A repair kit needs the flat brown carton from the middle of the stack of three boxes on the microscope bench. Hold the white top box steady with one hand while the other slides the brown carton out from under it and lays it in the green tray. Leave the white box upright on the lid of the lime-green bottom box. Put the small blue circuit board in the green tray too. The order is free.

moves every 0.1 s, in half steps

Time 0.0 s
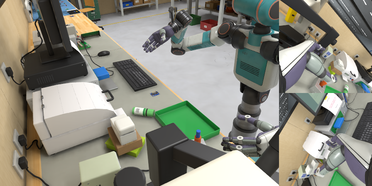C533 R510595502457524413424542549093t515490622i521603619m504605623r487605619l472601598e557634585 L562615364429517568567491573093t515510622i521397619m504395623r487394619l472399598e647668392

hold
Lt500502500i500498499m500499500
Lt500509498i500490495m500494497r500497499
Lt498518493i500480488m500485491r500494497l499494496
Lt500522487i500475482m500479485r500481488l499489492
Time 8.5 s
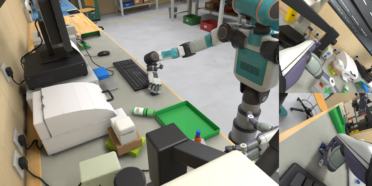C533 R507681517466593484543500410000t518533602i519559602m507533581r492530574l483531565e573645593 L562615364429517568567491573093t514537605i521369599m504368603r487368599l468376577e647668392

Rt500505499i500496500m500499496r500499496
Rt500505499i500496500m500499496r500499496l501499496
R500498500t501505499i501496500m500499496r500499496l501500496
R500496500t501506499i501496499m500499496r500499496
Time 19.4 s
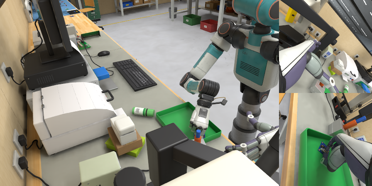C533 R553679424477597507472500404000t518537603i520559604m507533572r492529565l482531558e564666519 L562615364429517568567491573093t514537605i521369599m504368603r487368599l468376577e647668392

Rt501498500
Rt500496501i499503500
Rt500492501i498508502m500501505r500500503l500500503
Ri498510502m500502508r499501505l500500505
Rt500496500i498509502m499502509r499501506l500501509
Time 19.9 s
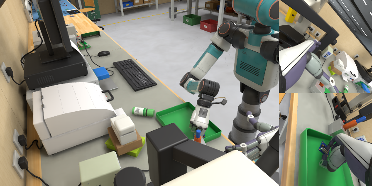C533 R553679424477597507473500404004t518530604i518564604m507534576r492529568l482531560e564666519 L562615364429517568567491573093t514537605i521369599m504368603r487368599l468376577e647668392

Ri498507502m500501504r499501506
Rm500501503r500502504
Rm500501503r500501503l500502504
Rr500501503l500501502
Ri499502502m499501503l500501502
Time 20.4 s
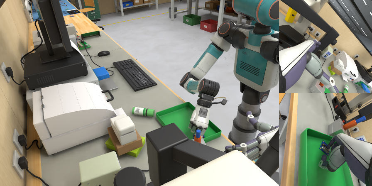C533 R553679424477597506473500404008t518529604i517569605m507535583r492532576l482532568e564666519 L562615364429517568567491573093t514537605i521369599m504368603r487368599l468376577e647668392

Ri499501502m500501503l500500502
Rr500500501
R500500500
R498492501i499500502m500500502l501500501
R496476500i499500501r500500501l501500501 L498500501i500501500r500500501
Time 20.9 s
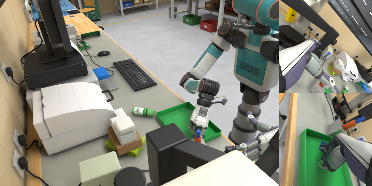C533 R553678424477597507472500404009t518529604i517569607m507536586r492532578l482532570e563666519 L562615364429517568567491573093t514537605i521369599m504368603r487368599l468376577e647668392

R488448500500502500500i500498500 L492500507497502499500
R478428501496504498500t499497500i500500499e462462485 L483500514494504497500t500499501i500502502m500502502r500502502l501501502
R457420501493512495500t499494500i500503499e437438499 L466502526486506492500t500498502m500501500
R436424501489518493500t500498500i500501499e431426512 L447506537478510489500t500492506i500504503m500502501r500504503l501503504
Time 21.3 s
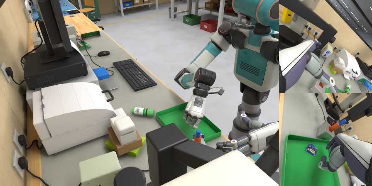C533 R546663424480598504466497406013t517525604i517570606m507536587r492532578l482532570e555657517 L556616369432525569570494571093t514536606i521371601m504369604r487369601l469377578e645667391

R423434502485524490500t500497500i500503499e452444513 L433506545475514489500t501498501i500502502m500503502
R417446503481528488500t500499500e475470509 L426510549474514487500t501494504i500504503r500504504l501503504
R414452503481528488500t499495501i499505500 L422514549472514486500t501483509i499510506m500507504
R412454504481528488500t500499500i500501500 L417516549472514486500t500497501i500502502m500501501l500500501
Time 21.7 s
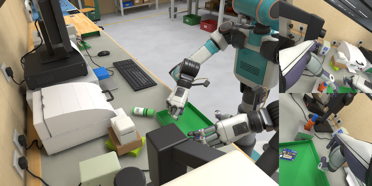C533 R528651424489599494448489415017t517523605i517573605m507536587r492532578l482532570e548649519 L540620379443546569577500563093t515524613i521378606m504374607r487373605l470380582e637661387

R412454504481528488500t499497501i499503500 L415518546473514488500t500500499i500502503m500503504r500503503l501502503
R414454503482528489500t500499500i500501500 L413522542473512488500t500506498i500500501r500504503l501503503
R416452502482528489500t499495502i499505500 L410524540473512488500i500502502m500503504
R414454503481528488500t500499500i500501500 L408526536475512489500t500495505i500503502m500501500l501502502
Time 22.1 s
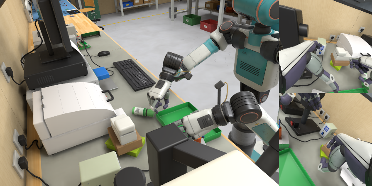C533 R509641425496598483430485430022t517520606i516576605m507536587r492532578l482532570e545644517 L521625388456564563584505555093t515528612i521379607m504376610r487377608l470383585e624654386

R415456500481528488500t499496502i499504500 L408530532475512489500t500487508i500506503m500502500r500501501
R415460495482528489500t500499501i500501500e476456495 L408532529475512489500t500500501i500501501m500503502r500501501
R413466489482528489500t499494502i499505503e477452492 L409534526478510489500t500499499i500501500m500502501r500501501l500501501
R412474483482528489500t499492506i499507508e488460475 L410534523479510491500t500508495i500498499m500499500r500501501l500499499
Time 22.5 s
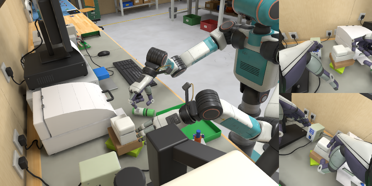C533 R490633423501595470416485449027t516516607i516580607m507536587r492532578l482532570e541635515 L501633394467578554589506546093t515524615i521382609m504379611r488378609l471384587e609645389

R420482472482526489500t499489511i499510512 L417534520482508492500t500503499i500499500m500501502r500501501l500501501
R429490469484522493500t499490513i499510513 L427530514484506493500t500496503i500502502m500501501
R449494476488516495500t501490509i500507508 L448522509488504495500t501484507i500508504m500505502
R469498485494512497500t502490505i501507503 L469512506493504499500t500501499i501500500m500501501
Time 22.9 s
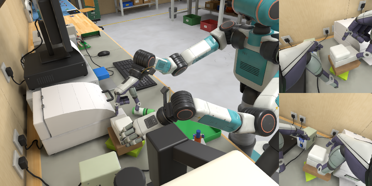C533 R476631417502592460408486463046t516503621i515591621m507536587r492532578l482532570e541628506 L488640396474585547591506540093t516517619i521385611m504381613r488379610l471385587e597637395

R488500491t502489502i501510499 L486506503i500498499
Rt501488500i500511497
R500498500t500492500i500508498
Rt498495500
